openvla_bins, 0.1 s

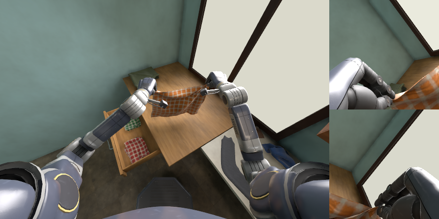R 249 -150 631, 0 5 100, 0 -100 5, 0, tips 13 43 123, 22 52 126, 4 46 125, -13 47 122, -27 49 109. L -58 -107 597, 10 6 99, -15 99 -4, 0, tips 15 -43 124, 24 -47 125, 6 -43 123, -10 -43 56, -22 -42 51. Base. Head 0 52. Camera 1507, 0 -61 -79

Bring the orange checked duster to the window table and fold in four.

128 128 128 128 128 128 0 128 128 128 128 128 128 128 128 128 128 128 128 128 128 128 128 128 128 128 128 128 0 128 128 128 128 128 128 128 128 128 128 128 128 128 128 128 128 128 128 128 128
